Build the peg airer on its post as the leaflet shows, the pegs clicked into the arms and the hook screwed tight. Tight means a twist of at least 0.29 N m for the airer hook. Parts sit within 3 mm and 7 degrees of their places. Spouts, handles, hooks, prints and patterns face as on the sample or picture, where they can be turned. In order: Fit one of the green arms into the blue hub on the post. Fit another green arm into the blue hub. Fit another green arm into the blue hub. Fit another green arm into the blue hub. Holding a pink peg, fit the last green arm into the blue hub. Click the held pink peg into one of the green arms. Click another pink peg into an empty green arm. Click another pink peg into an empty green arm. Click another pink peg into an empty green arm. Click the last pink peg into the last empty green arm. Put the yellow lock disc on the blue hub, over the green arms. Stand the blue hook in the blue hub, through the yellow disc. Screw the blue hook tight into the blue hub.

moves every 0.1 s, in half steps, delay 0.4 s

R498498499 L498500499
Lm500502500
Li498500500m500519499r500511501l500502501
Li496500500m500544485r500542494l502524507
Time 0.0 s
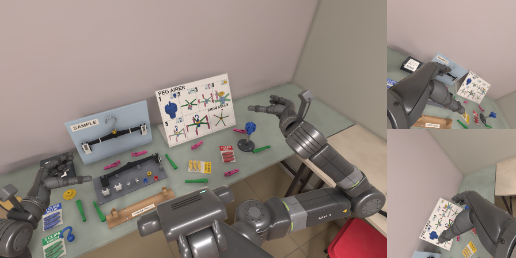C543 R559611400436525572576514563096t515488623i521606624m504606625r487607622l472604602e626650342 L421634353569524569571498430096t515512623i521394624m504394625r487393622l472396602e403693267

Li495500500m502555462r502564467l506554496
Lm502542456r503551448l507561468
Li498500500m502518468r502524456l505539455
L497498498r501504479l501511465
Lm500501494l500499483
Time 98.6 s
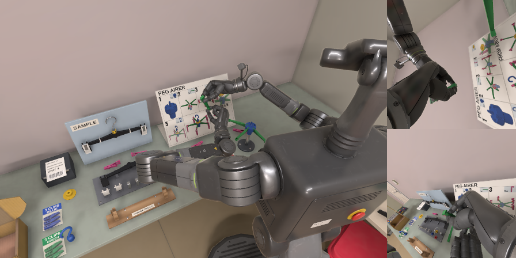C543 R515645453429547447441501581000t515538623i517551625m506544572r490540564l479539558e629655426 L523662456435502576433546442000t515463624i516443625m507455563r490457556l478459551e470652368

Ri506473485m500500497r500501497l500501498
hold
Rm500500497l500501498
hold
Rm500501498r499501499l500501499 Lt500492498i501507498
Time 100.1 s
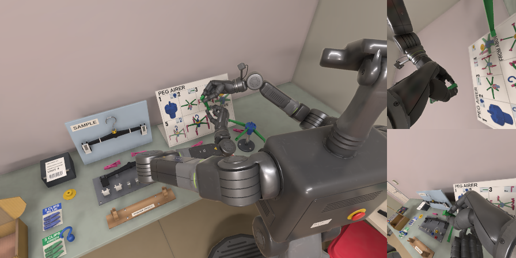C543 R515645453429547447441501581000t515538623i517551625m507545563r490543556l478542551e629655426 L523662456435502576433546442003t515466624i516440625m507455563r490457556l478459551e470652368

Lt500501500m499500502r500500502l500500502
Lm500500502r500500502
Lm500500502r500500502
L506496494m500500502r500500502l501500502
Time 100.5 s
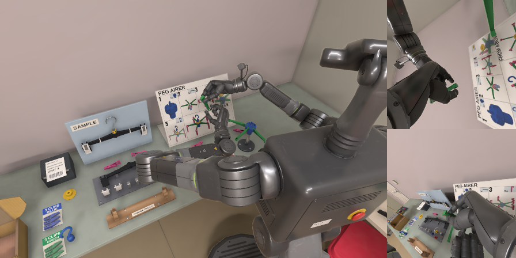C543 R515645453429547447441501581000t514539623i517551625m507545563r490543556l478542551e629655426 L523662456435502576433546442010t515471624i515435626m507457571r490459562l478461556e470652368

L512496486
R504492498504498498500 L520496477r500501501
R504480498510494494500 L527498469r500501501e509508505
R509468501519490490500 L523498472
R519464504526488487500t506528486 L514496483
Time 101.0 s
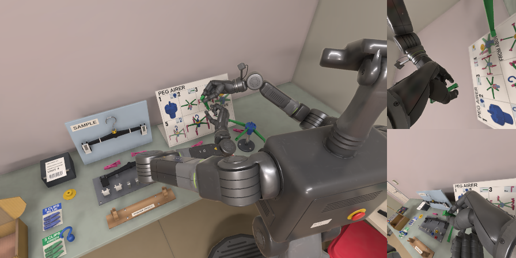C543 R515645453429547447441501581000t514539623i517551625m507545563r490543556l478542551e629655426 L523662456435502576433546442010t515471624i515435626m506457573r490459565l478461558e470652368

R533472507529486482500
R546484508529484482500
R556496512531482483500
R564510514531482483500e544478512
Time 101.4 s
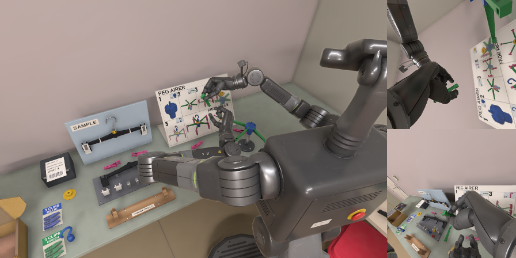C543 R516642453432552448438498579000t514539623i517551625m507545563r490543556l478542551e629651428 L527662451436502576433546442010t515471624i515435626m506457574r490460566l479461560e471654369

R571520513531484483500
R576530516529484482500
R579538516529484482500
R578546517528484484500
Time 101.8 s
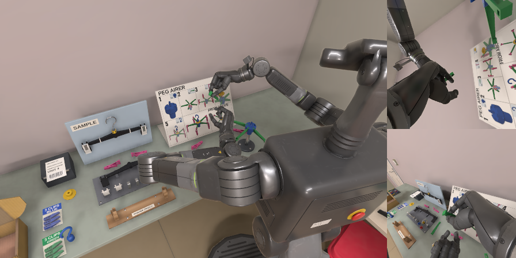C543 R525640456446571455429490569000t515539623i517551625m507545563r490543556l478542551e633644432 L527661451435502576433546442010t515471624i515435626m506457574r490460566l479461560e471654369

R577550515528484484500
R576552516528486484500
R576556516528486484500
R574558515528486484500
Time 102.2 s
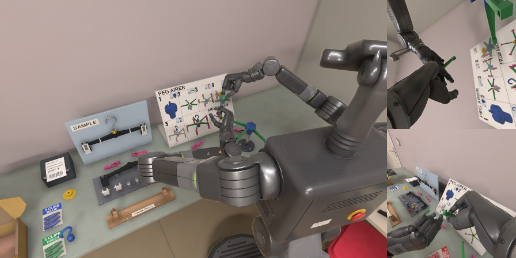C543 R540647460459585466420485559000t515539623i517551625m507545563r490543556l478542551e643643433 L527661451435502576433546442010t515471624i515435626m506457574r490460566l479461560e471654369

R573560514528484484500
R568562514526484483500
R563562511526484483500
R557562510529484482500
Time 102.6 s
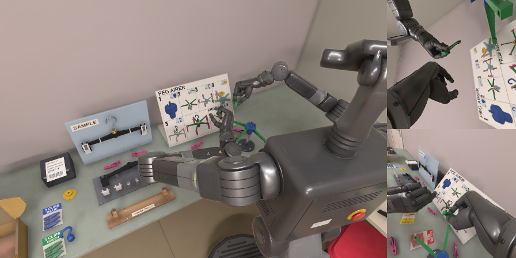C543 R555658464471594480414484548000t515539623i517551625m507545563r490543556l478542551e654645430 L527661451435502576433546442010t515471624i515435626m506457574r490460566l479461560e471654369

R549560508531484483500
R539556504531484483500
R527548502528486484500e521502487
R514536499524488486500
